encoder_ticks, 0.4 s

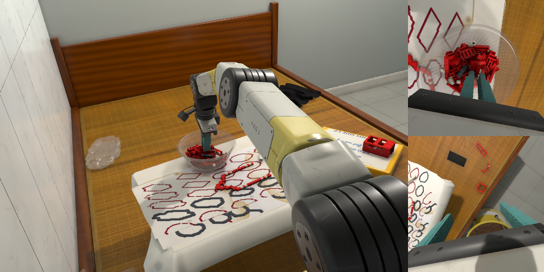R joints -20 38 0 75 -9 70 23, 655 23 616, 0 0 -100, 0 -100 0, 110. L joints 35 76 -20 32 15 53 86, 695 666 331, 19 16 -97, 73 63 25, 11. Camera -236 168 976, 76 41 -50, 43 -90 -9
1820,2482,2050,2901,1942,2846,2315,110,2447,2915,1817,2409,2218,2646,3030,11

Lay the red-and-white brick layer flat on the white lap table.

1820,2482,2050,2901,1942,2846,2315,110,2443,2904,1816,2427,2217,2641,3032,20
